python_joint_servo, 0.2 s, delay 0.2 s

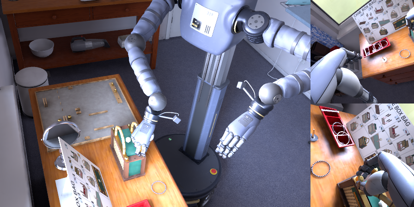R joints 60 -4 -91 59 28 -58 68, 581 127 155, 0 0 -100, 97 24 0, 9, tips 14 34 124, 24 58 125, 6 59 125, -10 43 56, -22 42 51. L joints 47 94 -57 117 76 -44 20, 460 420 363, 0 0 -100, -99 17 0, 96, tips 15 12 123, 21 -106 124, 4 -106 125, -13 -107 122, -28 -104 102. Torso joints 900. Base. Camera 1247 684 1202, -58 -46 -67, -68 73 9
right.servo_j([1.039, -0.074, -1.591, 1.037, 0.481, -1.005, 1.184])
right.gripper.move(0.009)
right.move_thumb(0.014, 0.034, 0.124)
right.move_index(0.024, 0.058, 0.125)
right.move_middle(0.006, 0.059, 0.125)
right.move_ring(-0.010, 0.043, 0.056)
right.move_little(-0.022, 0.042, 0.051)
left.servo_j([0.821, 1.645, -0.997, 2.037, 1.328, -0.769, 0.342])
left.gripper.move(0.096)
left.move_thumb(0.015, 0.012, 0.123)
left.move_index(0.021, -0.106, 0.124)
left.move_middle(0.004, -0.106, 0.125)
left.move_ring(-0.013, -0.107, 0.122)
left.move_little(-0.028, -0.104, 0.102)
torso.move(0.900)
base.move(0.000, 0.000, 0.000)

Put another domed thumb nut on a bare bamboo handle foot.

right.servo_j([1.029, -0.081, -1.594, 1.021, 0.473, -0.992, 1.186])
right.gripper.move(0.000)
right.move_thumb(0.015, 0.043, 0.121)
right.move_index(0.023, 0.053, 0.124)
right.move_middle(0.006, 0.054, 0.123)
right.move_ring(-0.010, 0.042, 0.056)
